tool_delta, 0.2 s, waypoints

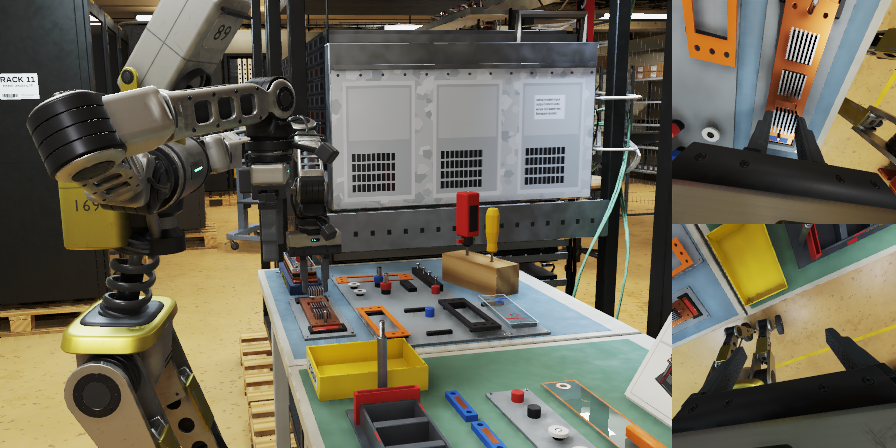R -95 193 941, 0 100 0, 2 0 -100, 110. L -53 375 1363, 0 100 0, -98 0 -19, 31. Base. Camera 424, 0 17 98, 100 2 0

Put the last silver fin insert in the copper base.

R500500500 L500500510499501500470 B500500500
